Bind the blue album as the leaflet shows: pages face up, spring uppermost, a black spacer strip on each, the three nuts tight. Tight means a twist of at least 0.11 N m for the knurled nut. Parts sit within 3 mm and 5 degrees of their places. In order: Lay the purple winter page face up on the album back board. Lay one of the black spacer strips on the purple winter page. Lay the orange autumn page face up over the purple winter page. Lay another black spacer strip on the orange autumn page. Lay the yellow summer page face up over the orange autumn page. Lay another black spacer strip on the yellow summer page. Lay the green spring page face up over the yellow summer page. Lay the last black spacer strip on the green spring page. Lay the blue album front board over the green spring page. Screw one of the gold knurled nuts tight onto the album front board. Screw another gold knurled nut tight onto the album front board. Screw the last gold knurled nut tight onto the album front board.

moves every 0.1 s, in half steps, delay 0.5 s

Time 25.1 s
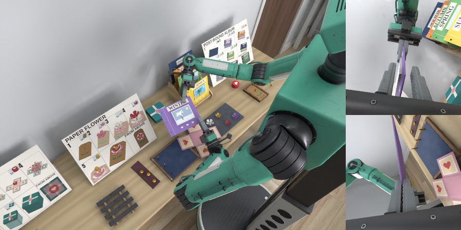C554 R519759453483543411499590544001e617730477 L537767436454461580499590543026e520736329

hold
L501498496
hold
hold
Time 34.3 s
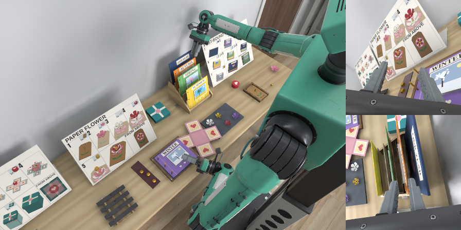C554 R537754537471586457434514574018e629704506 L515789393407495537517582554054e531740304

L438498472525474488500e494500503
L438498472525474488500e494498503
L438496472525472488500e494498506
L440498473527472489500e496500507
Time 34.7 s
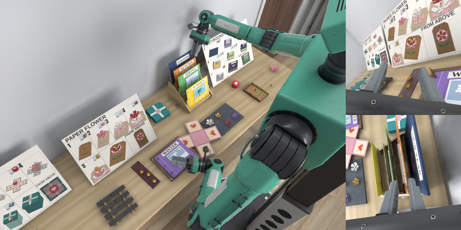C554 R537754537471586457434515574018e629704506 L501789387401497517510569572054e531740304

L440498473527472489500e493500507
L440500473525472488500e492498509
L440498473525472488500e492496509
L441498475527474489500e490498510
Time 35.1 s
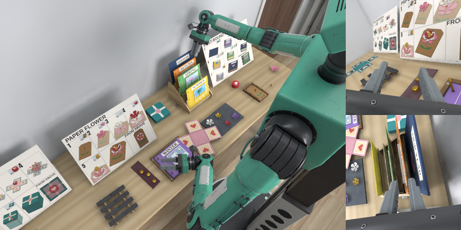C554 R537754537471586457434515574018e629704506 L490789382400503500501557582054e530739304

L440498473527472489500e489498512
L438500475525472488500e492500514
L440500476525472488500e507506515
L444500475524474489500e510508518
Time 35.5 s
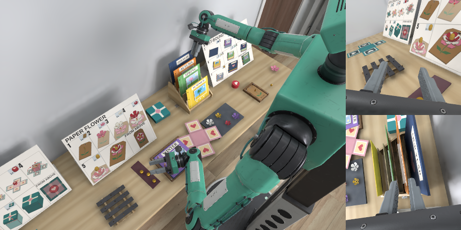C554 R537754537471586457434515574018e629704506 L475789376403514479486539591054e529739305

L444500475524474489500e508506521
L441500478527474489500e509508528
L441506475527472489500e509510534
L441514475524474489474e510510542
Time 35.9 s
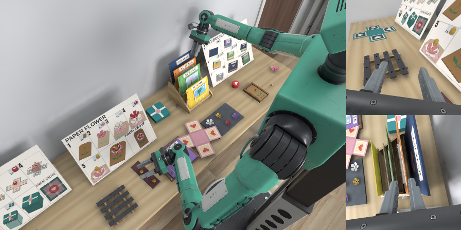C554 R537754537471586457434514574018e629704506 L463789371411527464469523592054e527738306

L444538475520478491500e503506547
L454560476514486494500e507506551
L470564480508492497500e504504542
L484548488
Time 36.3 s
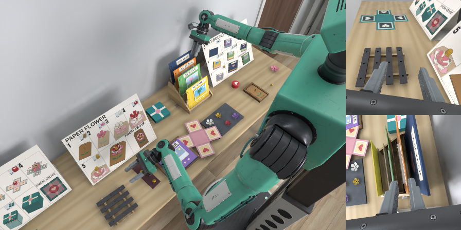C554 R537754537471586457434514574018e629704506 L450789366422541453453510588054e529740310

L493524493
hold
hold
hold
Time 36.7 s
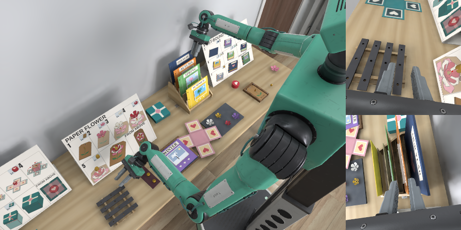C554 R536754537471586457434514574018e629704506 L440795362432552448440501580028e531742319

hold
hold
L501500499
hold
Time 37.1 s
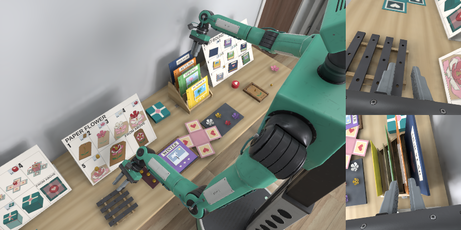C554 R536754537471586457434514574018e629704506 L436804359433553448438500579028e531742322

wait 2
L493510490
L484522482
L481530476
L482532481
L488530486
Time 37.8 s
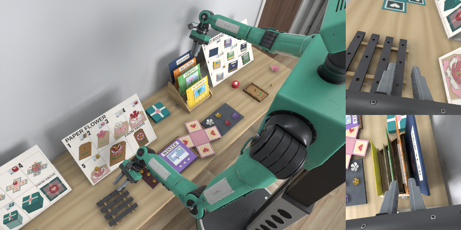C554 R537754537471586457434515574018e629704506 L436804359433553448439500579028e531742322

L496524493
L500514497
hold
hold
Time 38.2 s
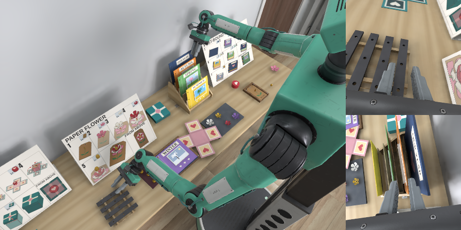C554 R537754537471586457434514574018e629704506 L434808357433553448439500579028e529741323

L501498496500500500472
L501498496
hold
hold
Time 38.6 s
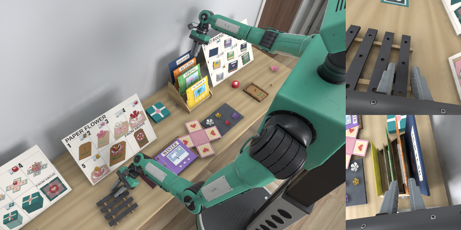C554 R536754537471586457434514574018e629704506 L432813355433553448439500579028e528741326

L501494499
L501478499
L501458499e499500477
L506440500500504500500e502500463
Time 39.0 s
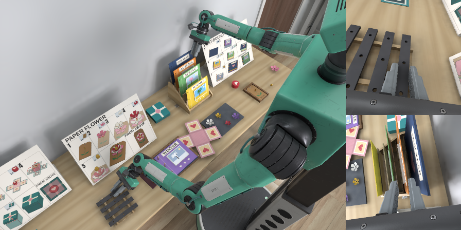C554 R537754537471586457434515574018e629704506 L432813355433553448439500579019e528741326

L516434504500510500500e510502454
L530448512500520500500e521504446
L546468521500530500500e528506438
L556484525499538501500e531502436
L557494527500540503500e528498438
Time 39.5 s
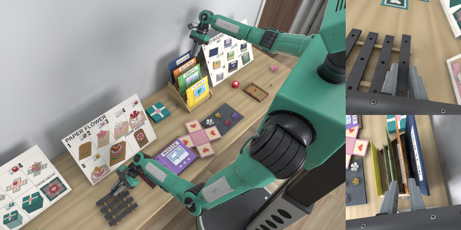C554 R536754537471586457434515574018e629704506 L432809355433553448439500579019e529741323

L556500528501540501500e522494441
L556500528500540500500e517494444
L557498530500540500500e514490447
L560500529500540500500e511488450
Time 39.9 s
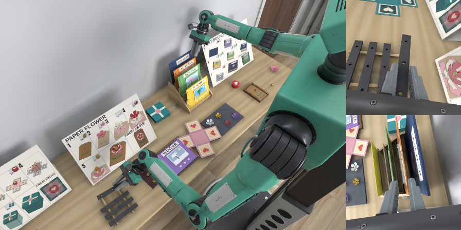C554 R536754537471586457434515574018e629704506 L436799357429554455447500585019e533742311

L560498529500540500500e507484452
L562500528500540500500e503482453
L562498528500540500500e500482456
L562500528500540500500e496482460
